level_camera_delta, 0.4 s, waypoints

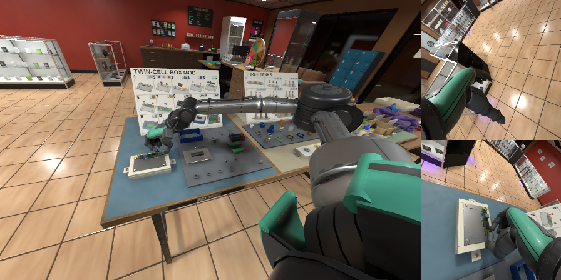R -160 363 398, -4 100 4, -98 -5 21, 0, tips 18 36 106, 19 56 107, 7 44 71, -10 41 63, -21 39 57. L -543 102 -3, 0 100 0, 95 0 -31, 96, tips 15 12 123, 21 -106 124, 4 -106 125, -13 -107 122, -28 -104 102. Base. Head -40 30. Camera 400, 5 59 81, 100 -9 0

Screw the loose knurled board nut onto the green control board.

R500500500500500500501t501508496i501493496m500500498r499500498l500501499 L500500500 B500500500
